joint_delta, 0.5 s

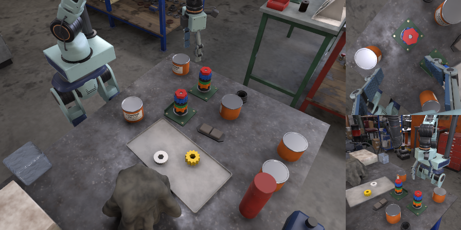R joints -34 30 1 78 0 71 148, 489 313 225, 0 1 -100, 92 -40 0, 100. Torso joints 435. Base. Camera 1063 -385 851, -46 46 -76, 71 70 -1

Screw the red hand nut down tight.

done
